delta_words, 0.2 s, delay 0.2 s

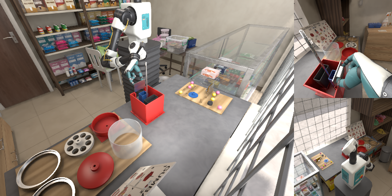R -64 398 671, 43 75 -50, -76 0 -65, 26, tips 15 18 124, 15 74 125, 6 45 63, -10 43 56, -22 42 51. Base. Camera 584, -2 61 79, 100 3 0

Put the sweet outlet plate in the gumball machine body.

R left 1 down 12 close 15t501513498i501487498m500500500r500500500l500500500
